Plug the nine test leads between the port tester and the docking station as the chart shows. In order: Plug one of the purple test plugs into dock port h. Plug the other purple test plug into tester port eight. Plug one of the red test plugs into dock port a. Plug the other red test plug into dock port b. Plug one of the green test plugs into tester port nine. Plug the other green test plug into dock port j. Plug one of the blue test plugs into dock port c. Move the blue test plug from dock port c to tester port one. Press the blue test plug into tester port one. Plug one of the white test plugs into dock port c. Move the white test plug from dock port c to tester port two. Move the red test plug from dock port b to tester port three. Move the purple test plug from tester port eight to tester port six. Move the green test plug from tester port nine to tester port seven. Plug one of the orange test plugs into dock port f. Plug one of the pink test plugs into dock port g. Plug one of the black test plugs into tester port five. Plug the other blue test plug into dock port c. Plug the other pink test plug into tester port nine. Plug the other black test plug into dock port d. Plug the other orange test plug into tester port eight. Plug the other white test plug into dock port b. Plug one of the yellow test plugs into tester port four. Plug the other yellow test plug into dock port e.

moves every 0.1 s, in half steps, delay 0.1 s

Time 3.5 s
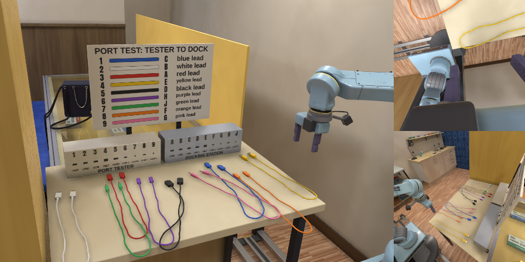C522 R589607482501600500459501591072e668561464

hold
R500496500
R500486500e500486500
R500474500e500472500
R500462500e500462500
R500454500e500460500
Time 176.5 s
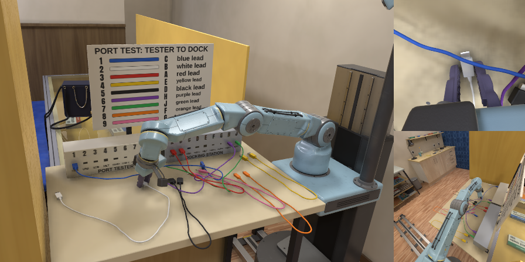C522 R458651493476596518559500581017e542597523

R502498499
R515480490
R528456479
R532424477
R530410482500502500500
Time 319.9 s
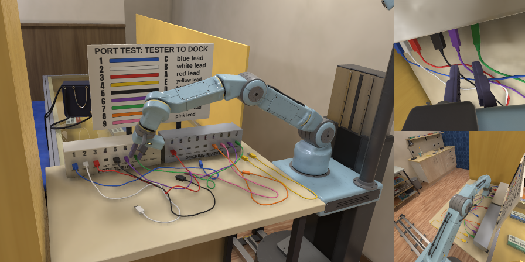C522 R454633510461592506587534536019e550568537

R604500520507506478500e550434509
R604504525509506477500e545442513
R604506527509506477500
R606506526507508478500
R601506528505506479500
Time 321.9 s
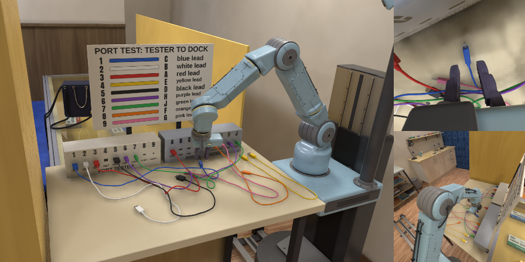C522 R505644531496598520597500523025e569546543

R491518499
R486506497
R483502496
R483502496
R489500498
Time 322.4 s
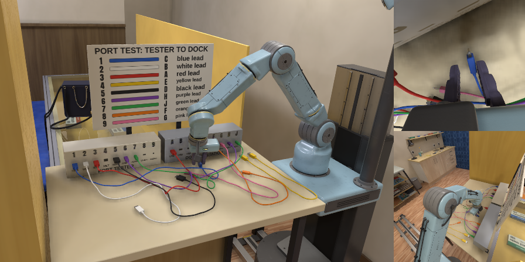C522 R501648530496598520597500523025e566549542

hold
hold
hold
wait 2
R509504501493492498500
R516506503488486496500
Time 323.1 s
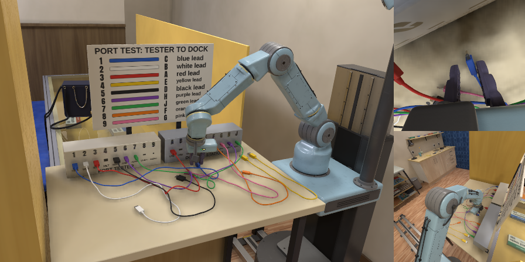C522 R501648530496598519597500524025e565549543

R517506504488484496500
R513506501489488498500
R509502501493494498500
R502500499
hold
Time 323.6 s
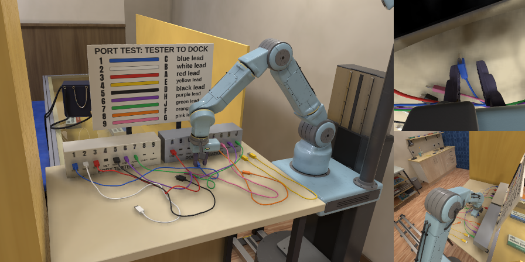C522 R504649531497600509594500533025e566547548

R500500500
R500500500500500500475
R500500500
hold
hold
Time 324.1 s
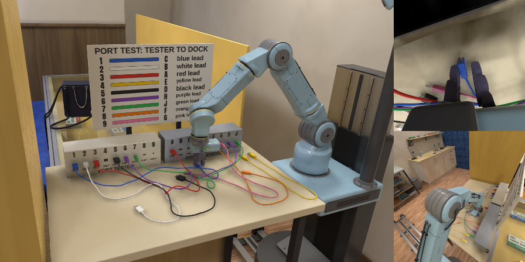C522 R504649531497600509594500533010e566547548

hold
hold
R500498500501500497500
R503492501506498487500
R505486502510496477500
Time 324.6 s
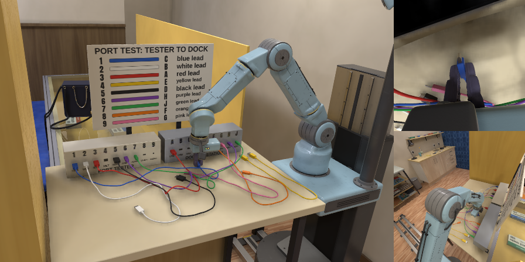C522 R504648531501599511594496534009e565547548

R510486503512498470500
R514492503511498468500e471526498
R515498505511498468500
R515500505512498470500
R517502504512496470500
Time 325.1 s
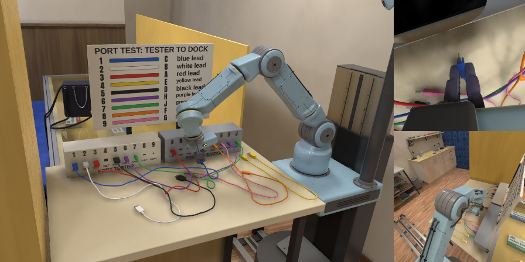C522 R508646532528593522587465534009e558554546

R517504504512496470500
R517504504512498470500
R517506504512498470500
R515510505509498473500
R513514506507498480500
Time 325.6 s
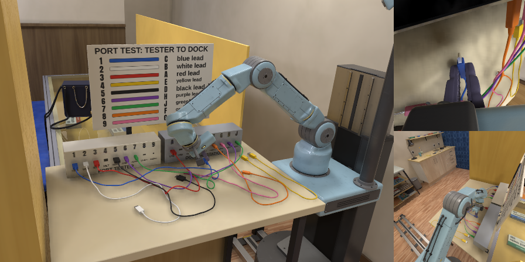C522 R512648533551579533573440531009e551564542

R508510503505498490500
R502504499
hold
hold
R500500500500500500516
hold
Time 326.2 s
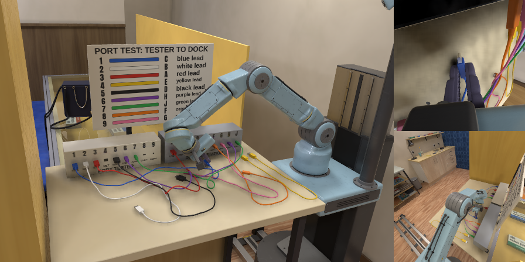C522 R513649534554576535570436530009e550566541

hold
hold
hold
R498496501
R495492498
